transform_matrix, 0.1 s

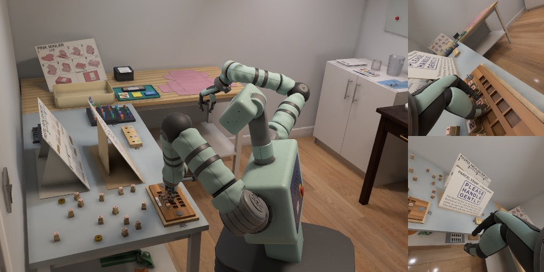R 398 -400 303, 0 0 -100, 100 0 0, 10, tips 13 23 104, 13 55 105, 5 36 62. L 439 -112 44, -5 -3 -100, -64 77 1, 3, tips 13 -27 105, 13 -49 106, 5 -37 56. Base. Camera -17 1149 970, 23 -87 -44, -96 -29 5
right matrix: 0.002 1.000 0.002 0.398 1.000 -0.002 -0.003 -0.400 -0.003 0.002 -1.000 0.303; gripper: 0.010; thumb: 0.013 0.023 0.104; index: 0.013 0.055 0.105; middle: 0.005 0.036 0.062
left matrix: -0.771 -0.635 -0.050 0.439 -0.634 0.772 -0.032 -0.112 0.059 0.007 -0.998 0.044; gripper: 0.003; thumb: 0.013 -0.027 0.105; index: 0.013 -0.049 0.106; middle: 0.005 -0.037 0.056
base: 0.000 0.000 0.000

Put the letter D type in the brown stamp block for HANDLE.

right matrix: 0.002 1.000 0.003 0.398 1.000 -0.002 -0.003 -0.400 -0.003 0.003 -1.000 0.303; gripper: 0.011; index: 0.012 0.055 0.105
left gripper: 0.000; thumb: 0.014 -0.032 0.103; index: 0.014 -0.045 0.105; middle: 0.005 -0.037 0.057
